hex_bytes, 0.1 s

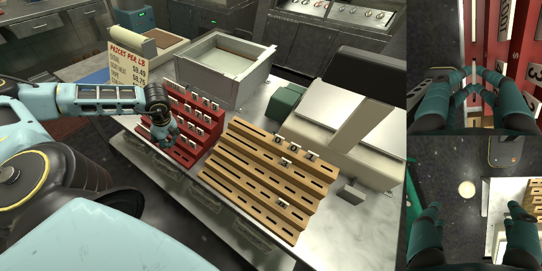R 534 259 -93, 0 100 0, -78 0 63, 112, tips 19 -66 131, 19 66 131, -19 66 131, -19 -66 131. L -132 527 414, -4 99 16, 63 -10 77, 0, tips 19 8 130, 19 -9 131, -19 -5 130, -19 6 130. Base. Head 39 50. Camera 599, 0 77 64, 100 0 0

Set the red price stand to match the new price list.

800800800800800800000800800800800800800800800800800800800800800800800800800FEC800800800800800800800800800800800800800800800800800
